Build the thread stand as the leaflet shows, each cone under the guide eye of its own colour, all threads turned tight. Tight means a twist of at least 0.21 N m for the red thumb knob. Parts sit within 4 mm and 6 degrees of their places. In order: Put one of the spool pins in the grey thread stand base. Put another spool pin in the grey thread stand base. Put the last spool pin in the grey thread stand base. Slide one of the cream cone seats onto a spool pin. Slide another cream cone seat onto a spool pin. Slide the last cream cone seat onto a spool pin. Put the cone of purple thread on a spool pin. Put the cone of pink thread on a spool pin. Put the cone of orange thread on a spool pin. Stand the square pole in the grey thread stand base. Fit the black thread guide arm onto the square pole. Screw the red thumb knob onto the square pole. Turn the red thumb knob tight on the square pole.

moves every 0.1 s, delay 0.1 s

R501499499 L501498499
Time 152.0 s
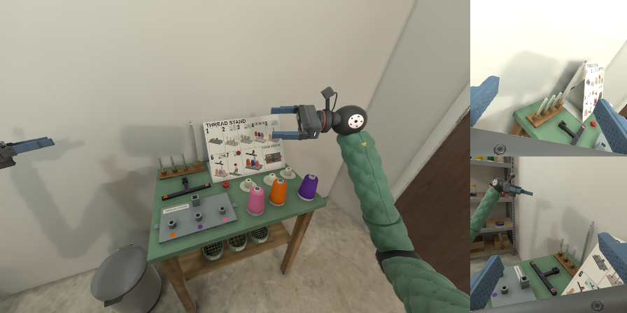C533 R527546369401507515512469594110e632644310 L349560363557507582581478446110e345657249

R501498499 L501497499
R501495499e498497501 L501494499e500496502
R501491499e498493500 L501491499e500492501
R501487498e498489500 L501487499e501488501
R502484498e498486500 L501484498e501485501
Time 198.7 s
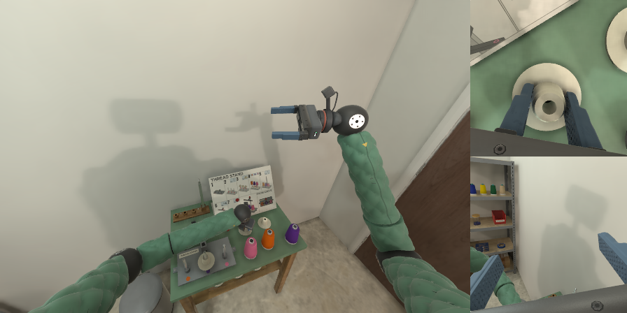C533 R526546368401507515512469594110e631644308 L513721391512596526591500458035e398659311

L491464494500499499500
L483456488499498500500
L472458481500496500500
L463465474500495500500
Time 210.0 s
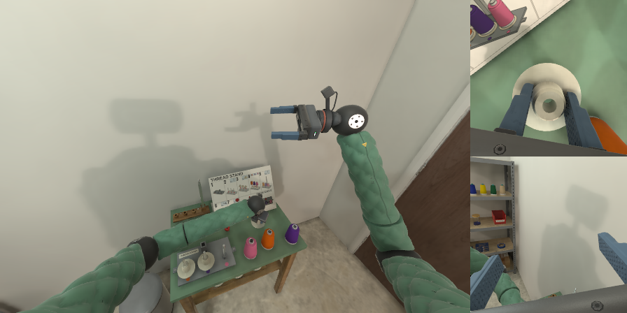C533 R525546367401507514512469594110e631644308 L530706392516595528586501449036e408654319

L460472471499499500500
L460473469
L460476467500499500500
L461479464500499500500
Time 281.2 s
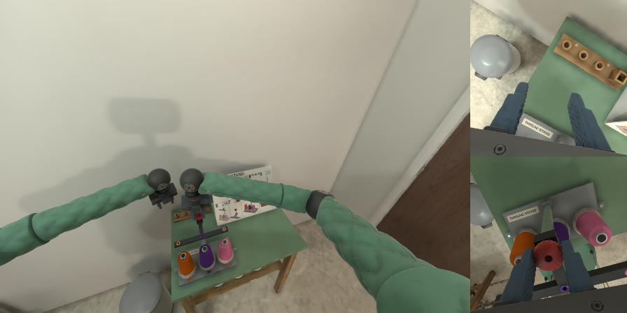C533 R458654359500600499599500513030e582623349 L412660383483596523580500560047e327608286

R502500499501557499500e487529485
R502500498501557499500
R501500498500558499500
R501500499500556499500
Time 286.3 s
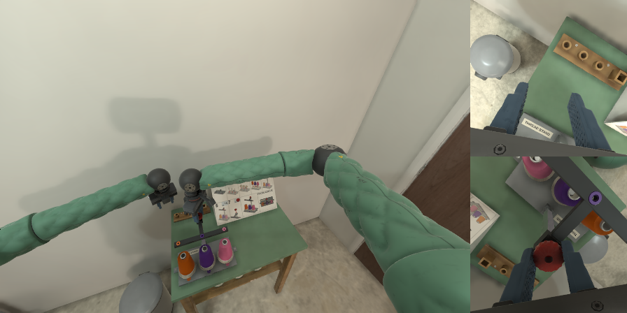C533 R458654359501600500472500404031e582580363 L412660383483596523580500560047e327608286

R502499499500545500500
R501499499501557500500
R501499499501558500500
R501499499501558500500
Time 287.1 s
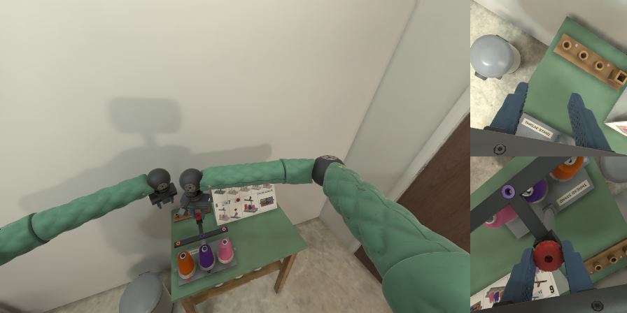C533 R458654359500600499401500514030e584590361 L412660383483596523580500560047e327608286

R502499499500557499500
R502499498500557499500
R502499498500558499500
R501499498500556499500
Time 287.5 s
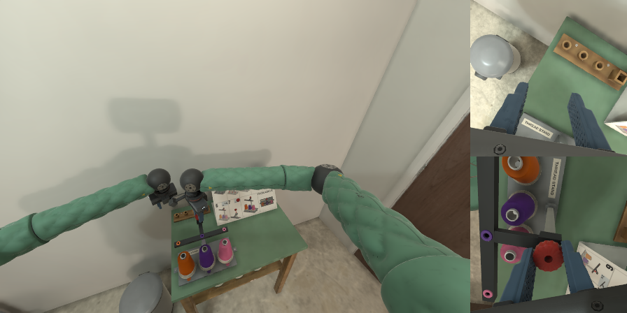C533 R458655359500600500443500582030e584598358 L412660383483596523580500560047e327608286

R501499498500557499500
R501499498500558499500
R501499499500557500500e494526491
R501499499500557500500
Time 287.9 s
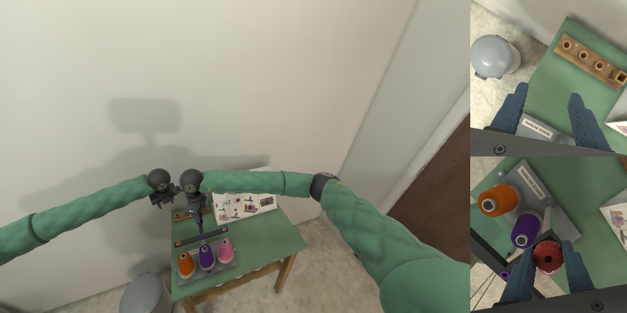C533 R458655359500600500520500598030e584606356 L412660383483596523580500560047e327608286

R501499499501558500500
R501499498501558499500
R501499498501557499500
R501499499500557499500
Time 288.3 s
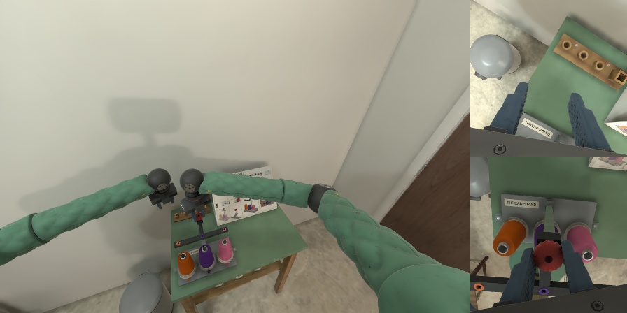C533 R458655359500600500585500552030e583617352 L412660383483596523580500560047e327608286

R502499499500558499500
R502499499500558499500
R502499498500557499500e487529485
R501499498500557499500
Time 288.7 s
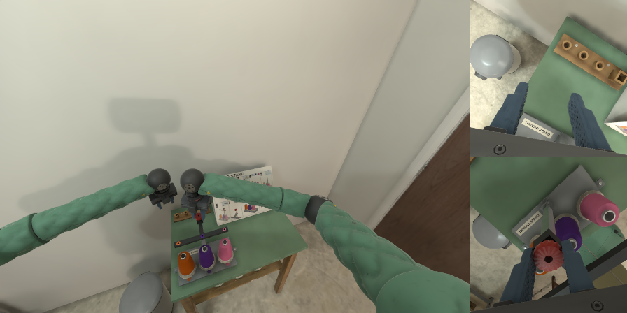C533 R458655359499600500596501473030e581627347 L412660383483596523580500560047e327608286

R501500498500558498500
R501500499500557499500
R502499498500553499513
R501499498499535499500
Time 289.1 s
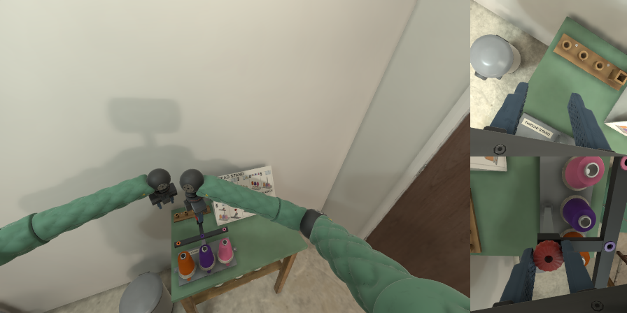C533 R458655359500600500547500412030e576639340 L412660383483596523580500560047e327608286

R501499498499514499500
R501499500500503500500
hold
hold
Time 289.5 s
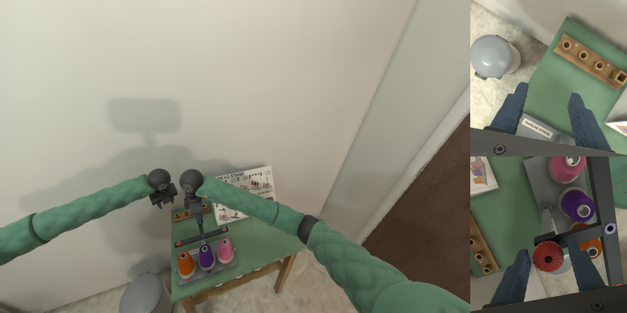C533 R458655359501600500526500403043e574644337 L412660383483596523580500560047e327608286

hold
R501498498500477500500
R501498498500454500500
R502498500500444500500e510471520
R501499499499442500500
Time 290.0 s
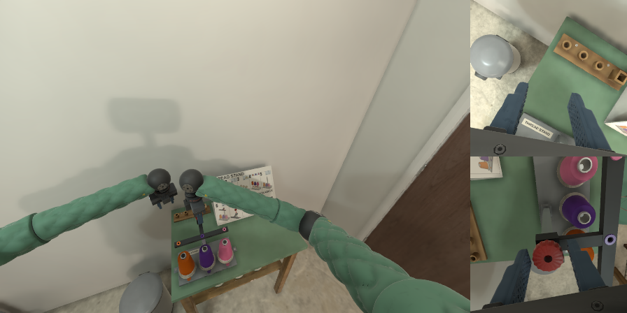C533 R458655359501600500554500416043e576639340 L412660383483596523580500560047e327608286

R501499499499442501500
R501498499499442501500
R501498499500442500500
R501498498500443500500
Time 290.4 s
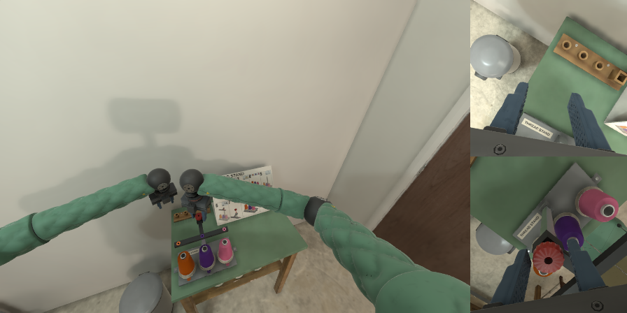C533 R458655359501600500599499483043e580627347 L412660383483596523580500560047e327608286

R501498499499442500500
R501498499499442501500
R501498499499444501500
R502498499500443501500
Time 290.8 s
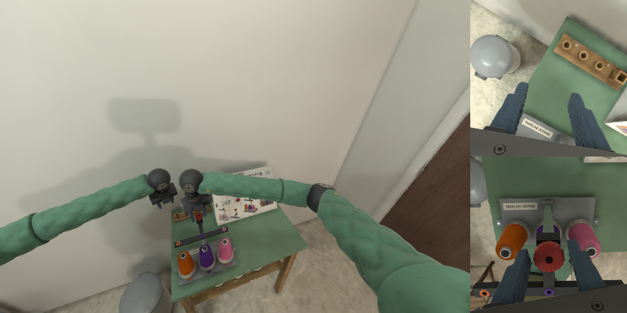C533 R458655359501600500580500561043e583615353 L412660383483596523580500560047e327608286

R501498499500444500500e499483507
R501498499500443500500
R500498499499442500500
R501499498499443500500
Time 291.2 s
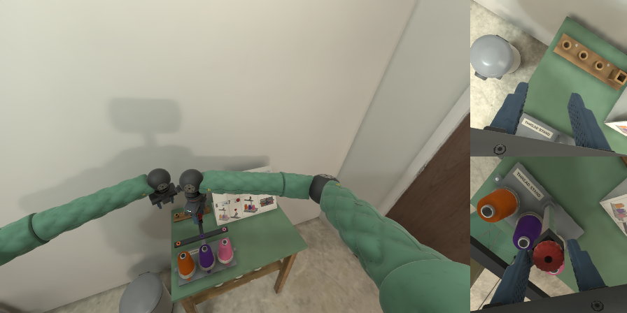C533 R458655359501600500510500599043e584607356 L412660383483596523580500560047e327608286

R501498499499443500500
R501498499499442501500
R501498499499442501500
R502499499500443500500
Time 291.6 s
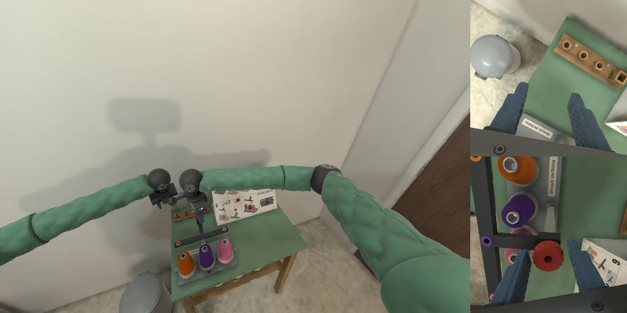C533 R458655359501600499434501575043e584598359 L412660383483596523580500560047e327608286

R501499498500442500500
R501498499500442500500
R501498499499443500500
R501498499499442500500
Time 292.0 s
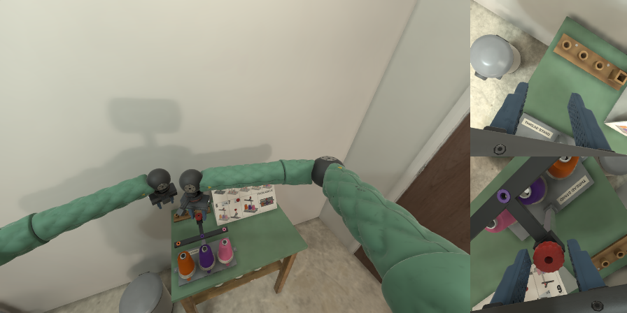C533 R458655359501600500400501503043e583590361 L412660383483596523580500560047e327608286

R501499498499443501500
R501498499500443501500
R501498499500443500500
R501498499500447500500
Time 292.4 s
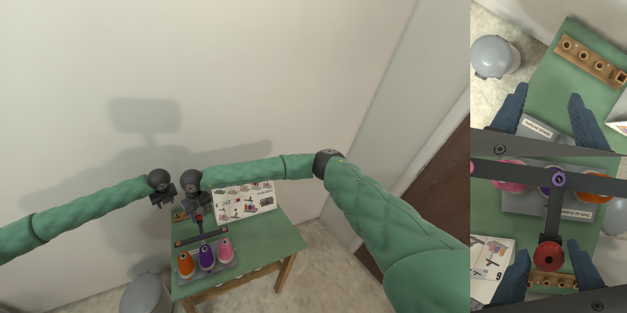C533 R458655359500600500430500429043e583584362 L412660383483596523580500560047e327608286

R501499499500466500500
R501499499500487500500
hold
R501498499500500500460
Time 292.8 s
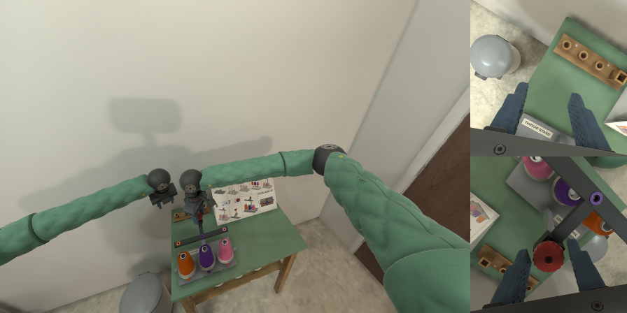C533 R458655359501600500474500404043e582580363 L412660383483596523580500560047e327608286

R501498499500500500460
R501498499500500500460
R501499499500500500468
hold
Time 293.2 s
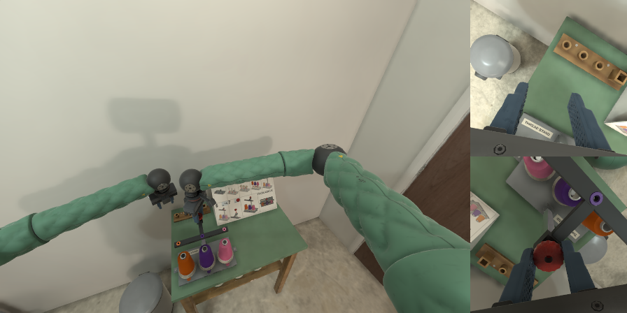C533 R458655359501600500474500403031e582580363 L412660383483596523580500560047e327608286

hold
R502499498500523500500
R502499498500546500500
R501499499501557500500
R501499499501557500500
